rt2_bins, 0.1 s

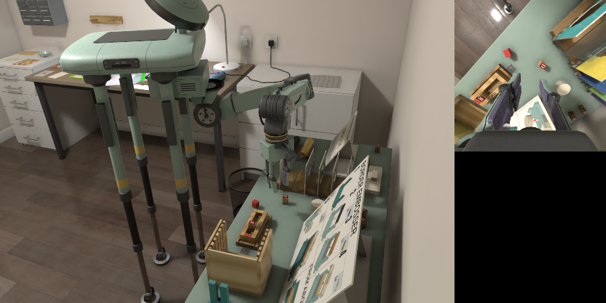R 471 -413 108, 5 -1 -100, 88 48 4, 36. Base. Camera 405 -1345 760, -8 86 -50, 100 5 -6

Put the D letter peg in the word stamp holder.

0 132 133 126 131 130 104 179 128 128 128
